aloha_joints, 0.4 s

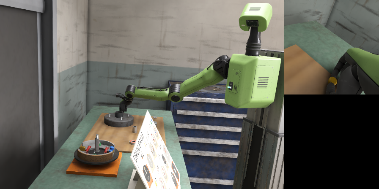R joints 34 42 49 -72 77, 517 -642 825, 14 -1 -99, -8 -100 0, 5, tips 18 32 106, 18 60 108, 6 44 70, -10 41 62. Torso joints 689. Base. Camera 905 1067 1380, -29 -93 -22, -96 28 6
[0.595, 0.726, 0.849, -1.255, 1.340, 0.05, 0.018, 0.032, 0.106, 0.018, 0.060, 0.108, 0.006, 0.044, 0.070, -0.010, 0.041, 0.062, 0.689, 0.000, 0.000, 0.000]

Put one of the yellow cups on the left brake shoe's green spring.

[0.603, 0.738, 0.898, -1.320, 1.344, 0.04, 0.017, 0.031, 0.106, 0.018, 0.059, 0.108, 0.006, 0.044, 0.067, -0.010, 0.042, 0.060, 0.689, 0.000, 0.000, 0.000]
